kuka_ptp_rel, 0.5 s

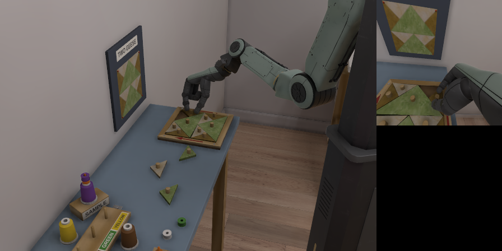R joints -17 11 85 38 -73 -21, 518 301 888, -32 31 -89, 73 69 -2, 9, tips 19 36 149, 21 77 150, 8 52 88, -13 48 78. Torso joints 772. Base. Camera -757 566 1603, 84 -16 -52, -19 -98 -1

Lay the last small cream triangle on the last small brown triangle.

PTP_REL {A1 -0.19, A2 0.10, A3 2.35, A4 -0.15, A5 -2.42, A6 0.89}
GRIP(9.8)
SET_middle({middle_x 0.1, middle_y 0.6, middle_z 1.7})
SET_ring({ring_x 0.0, ring_y 0.1, ring_z 1.6})
